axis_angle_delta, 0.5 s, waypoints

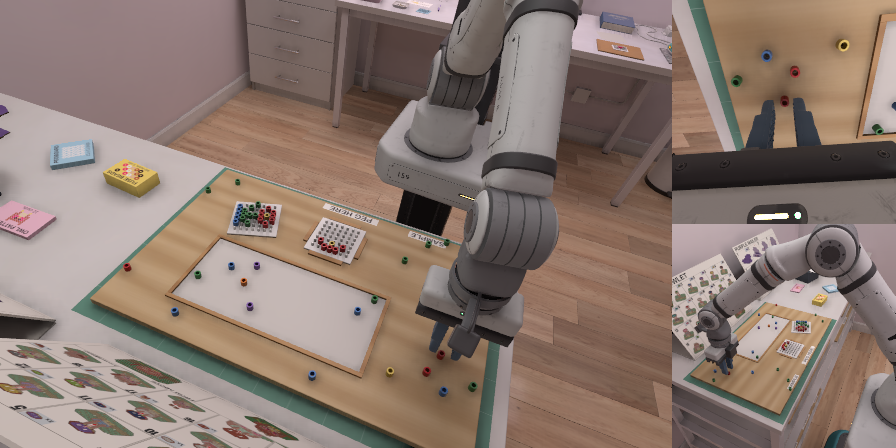R 609 150 47, -1 0 -100, 7 -100 0, 19. Camera 944 99 528, -68 -26 -69, -43 90 8

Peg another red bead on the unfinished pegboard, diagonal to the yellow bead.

position: 0.0 -0.1 -1.3; rotation: -0.02 -0.62 -0.79 0.7
